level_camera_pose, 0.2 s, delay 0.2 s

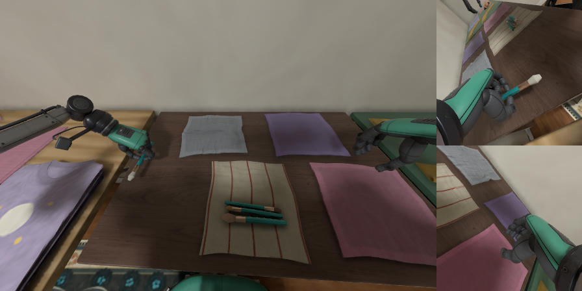R 361 291 219, 1 100 0, -30 0 95, 35, tips 15 22 124, 21 72 125, 4 72 125, -12 73 122, -28 75 109. L -272 397 312, 0 100 1, -100 0 10, 3, tips 18 -33 106, 19 -58 108, 6 -45 64, -10 -42 58, -22 -42 52. Base. Head 3 32. Camera 1193, -2 73 68, 100 3 0
R590573305501600500470500595035t500500500i500500500m500500500r500500500l500500500 L432599328500600501400500510003t500500500i500500500m500500500r500500500l500500500 B500500500 E500500

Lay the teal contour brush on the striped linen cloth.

R590573305501600500470500595036 L438596326500600501400501497000t501498499i501504498r500501501
